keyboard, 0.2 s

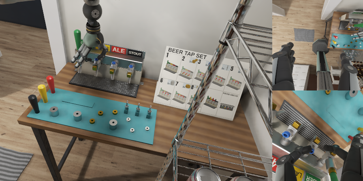R -142 495 758, 1 100 0, -82 1 -57, 29, tips 0 -24 129, 23 99 132, 0 22 131, -23 99 133. L -574 128 761, 0 100 0, 98 0 -17, 126, tips 0 76 145, 23 -74 147, 0 -74 147, -23 -74 147. Base. Camera 671, 8 66 75, 99 -12 0

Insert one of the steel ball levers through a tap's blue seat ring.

R> d20 f7 s35 index 0 1 -1 L> s1
